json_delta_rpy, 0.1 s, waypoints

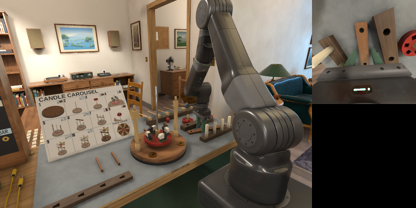R 470 -206 893, 0 0 -100, 96 -27 0, 42. Base. Camera -129 443 1319, 82 -49 -31, -53 -85 -4

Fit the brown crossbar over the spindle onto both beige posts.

{"arm": {"position": {"x": -0.6, "y": -0.2, "z": -4.7}, "rotation": {"roll": 0.2, "pitch": -0.1, "yaw": 0.0}, "grip": 0.02}, "base": {"forward": 0.2, "left": 0.4, "turn_left": 0.0}}
